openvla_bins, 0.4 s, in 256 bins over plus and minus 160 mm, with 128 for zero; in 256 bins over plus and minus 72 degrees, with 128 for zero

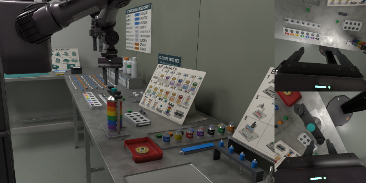R -125 -44 1171, 0 97 23, -99 -3 10, 42. L -232 -249 1443, -1 97 23, 43 21 -88, 110. Base. Camera 454, 1 -97 -23

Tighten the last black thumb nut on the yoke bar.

106 80 110 128 128 128 201 128 128 128 128 128 128 255 128 128 128
